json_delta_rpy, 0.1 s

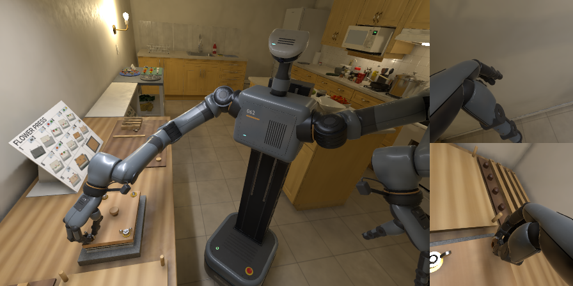R 727 -268 956, 0 0 -100, 100 6 0, 7, tips 17 36 123, 25 59 124, 6 59 124, -13 40 62. L 379 443 1116, -1 0 -100, -50 -87 1, 96, tips 17 13 122, 29 -106 123, 6 -107 125, -18 -107 121. Camera 839 223 1548, -72 -45 -53, -57 82 8

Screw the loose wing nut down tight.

{"right": {"position": {"x": 0.0, "y": -0.1, "z": 0.0}, "rotation": {"roll": 0.1, "pitch": 0.1, "yaw": -8.2}, "grip": 0.00, "thumb": {"thumb_x": 0.4, "thumb_y": 2.5, "thumb_z": -1.1}, "index": {"index_x": 0.0, "index_y": -1.6, "index_z": -0.5}, "middle": {"middle_x": 0.0, "middle_y": -1.5, "middle_z": -0.9}, "ring": {"ring_x": 0.0, "ring_y": 0.0, "ring_z": -1.0}}, "left": {"position": {"x": 0.1, "y": -0.1, "z": 0.0}}}
